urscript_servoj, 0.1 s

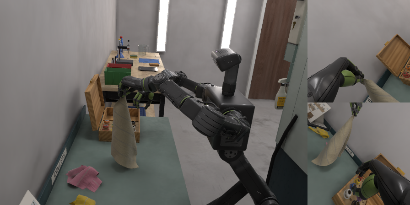R joints 91 64 -69 133 -112 69 -132, 440 -162 226, 24 11 -97, 88 40 26, 38, tips 15 21 124, 23 73 125, 6 74 125, -10 40 66, -21 39 60. L joints 124 48 -97 111 -115 43 -125, 538 78 375, 51 -29 -81, -71 40 -58, 0, tips 14 -43 125, 24 -50 126, 7 -49 127, -10 -43 56, -22 -42 51. Torso joints 397. Base. Camera 484 1286 792, -7 -93 -35, -100 5 7
servoj([1.5801, 1.1180, -1.2013, 2.3150, -1.9626, 1.2015, -2.3043]) # right
rq_move(155) # right
set_thumb([0.015, 0.021, 0.124]) # right
set_index([0.023, 0.073, 0.125]) # right
set_middle([0.006, 0.074, 0.125]) # right
set_ring([-0.010, 0.040, 0.066]) # right
set_little([-0.021, 0.039, 0.060]) # right
servoj([2.1631, 0.8377, -1.6949, 1.9443, -2.0032, 0.7473, -2.1779]) # left
rq_move(255) # left
set_thumb([0.014, -0.043, 0.125]) # left
set_index([0.024, -0.050, 0.126]) # left
set_middle([0.007, -0.049, 0.127]) # left
set_ring([-0.010, -0.043, 0.056]) # left
set_little([-0.022, -0.042, 0.051]) # left
set_torso([0.397])
set_base([0.000, 0.000, 0.0000])

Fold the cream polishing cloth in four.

rq_move(154) # right
set_thumb([0.015, 0.020, 0.124]) # right
set_ring([-0.010, 0.040, 0.065]) # right
set_little([-0.021, 0.039, 0.059]) # right
servoj([2.1781, 0.8424, -1.6871, 1.9576, -1.9863, 0.7636, -2.1779]) # left
set_thumb([0.019, -0.080, 0.107]) # left
set_index([0.019, -0.032, 0.118]) # left
set_middle([0.004, -0.032, 0.115]) # left
set_base([0.000, 0.000, 0.0002])
